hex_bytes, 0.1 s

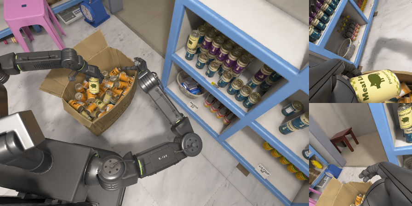R -64 721 571, -78 43 45, 58 24 78, 74, tips 12 -4 104, 20 83 105, 6 83 106, -9 34 55, -18 33 50. L -261 858 556, -17 98 7, -98 -16 -12, 45, tips 12 -9 105, 19 -67 105, 5 -65 105, -9 -36 47, -18 -35 42. Base. Camera 1364, 6 89 45, 100 -7 0

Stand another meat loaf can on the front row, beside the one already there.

79A72C8B584B7A98A81698008008008008008008008008008008008008008008007CE78670B85F7287DBA14800800800800800800800800800800800800800800800800800800
